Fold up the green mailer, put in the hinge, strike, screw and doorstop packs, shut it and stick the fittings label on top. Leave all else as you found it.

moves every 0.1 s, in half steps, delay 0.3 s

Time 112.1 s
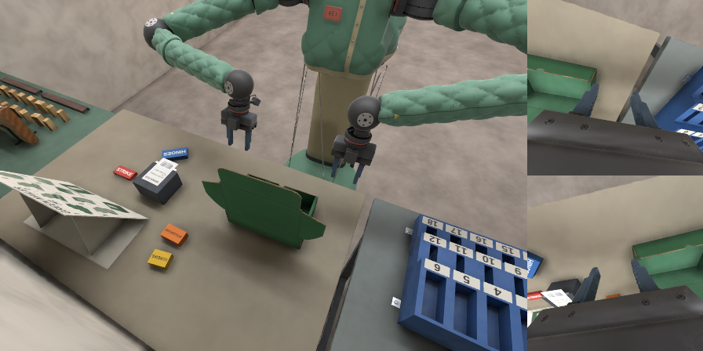C550 R473655416490597480590500456056e397599523 L556654375491597480590499456056e681561369

R500500500 L502500501
hold
L504498502
hold
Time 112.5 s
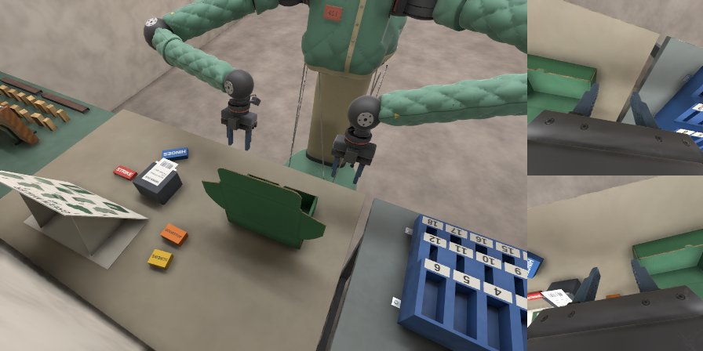C550 R473655416490597480590500456056e397600523 L556654375491597480590499456056e681561369

hold
R465498515499516502514
R428498530497530503500
R414498537496534505500
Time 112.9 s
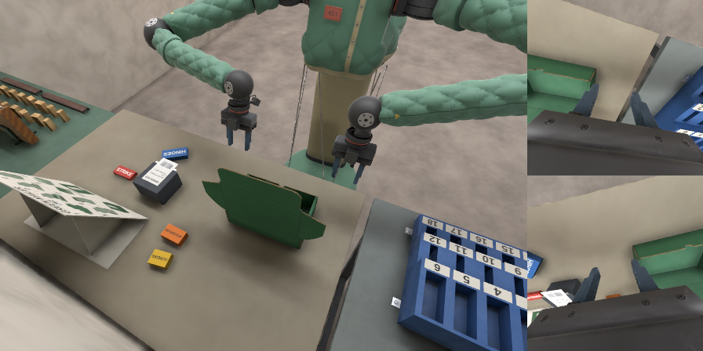C550 R473655416490597480590500456056e397600523 L557654375491597480590499456056e681561369

R414498537496536505500
R417498536498536506500
R418496534498534506500
R416496533498534506500
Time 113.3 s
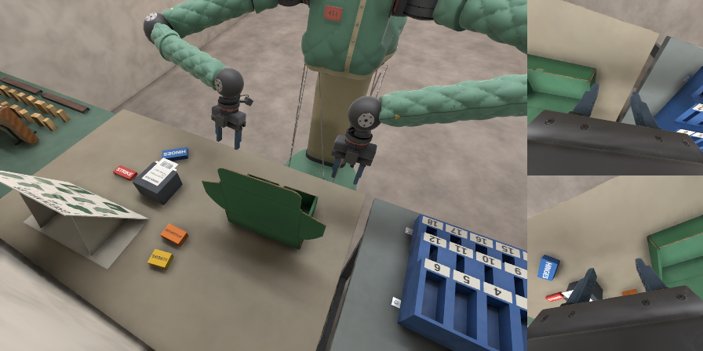C550 R459655421484597480579501439070e394597537 L557654375491597480590499456056e681561369

R415498535496536505500
R419500537496534505500 L502498501
R417500536498534506500
R419502535498534506500
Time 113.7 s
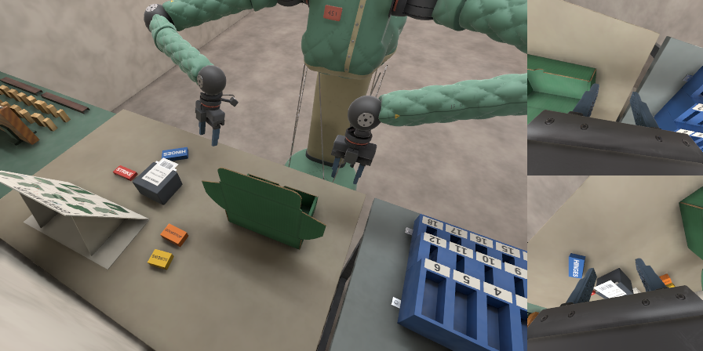C550 R440655429476596484560502420070e393593550 L557654375491597480590499456056e681561369

R419506535497536507500
R419512535497534507500
R422522534498532506500
R432546527498526504500
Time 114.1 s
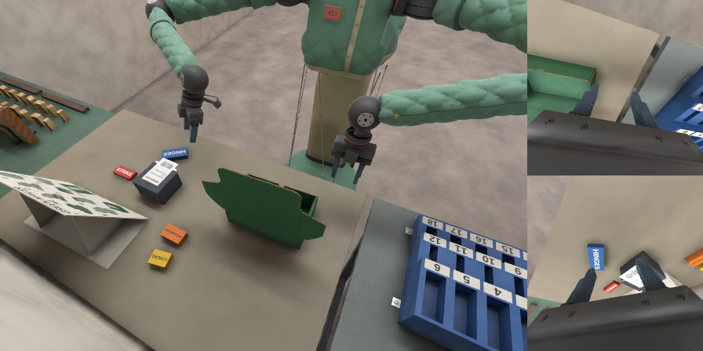C550 R424656435470595488540501408070e393591558 L557654375491597480590499456056e681561369

R453562517497518503500
R476546509
hold
hold
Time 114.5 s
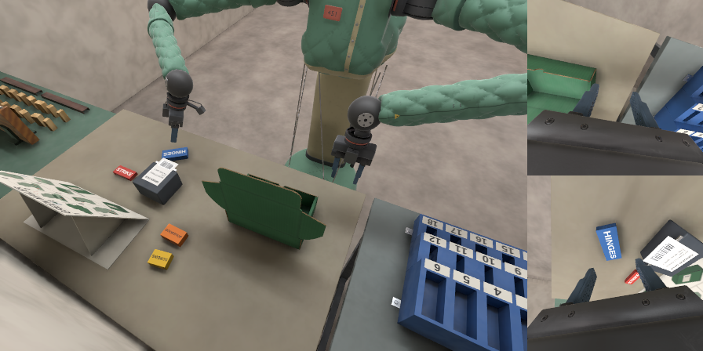C550 R407662442464593494518501402070e393590566 L557654375491597480590499456056e681561369

hold
R502496501
R502498501
hold
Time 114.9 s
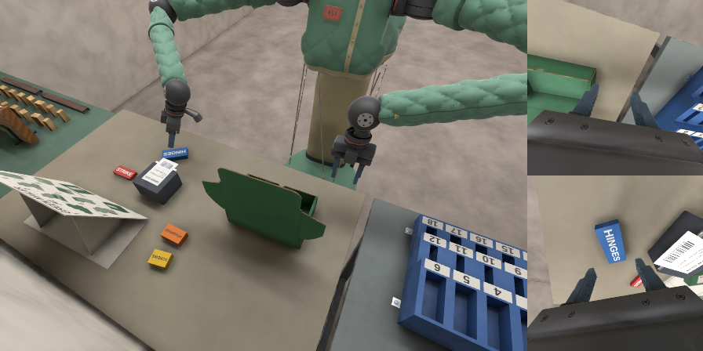C550 R403668443463593494514500401070e394592567 L556654375491597480590499456056e681561369

hold
hold
hold
R504494500
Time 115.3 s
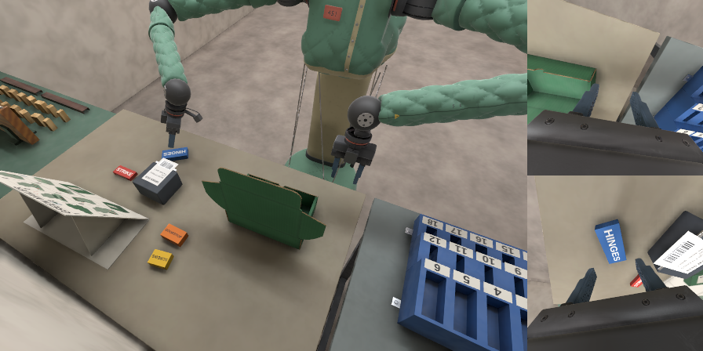C550 R403669443463593494514500401070e394592567 L556654375491597480590499456056e681561369

R504492500
hold
R504496502
hold
hold
